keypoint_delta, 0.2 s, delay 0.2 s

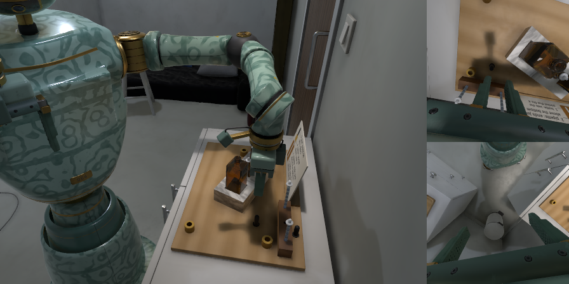R -314 286 378, 0 100 0, 76 0 66, 110. L 106 472 517, -1 100 1, 18 -1 98, 26. Base. Camera 600, 0 56 83, 100 0 0

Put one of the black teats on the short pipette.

R500500500 L501561486501500497500499497 B500500500
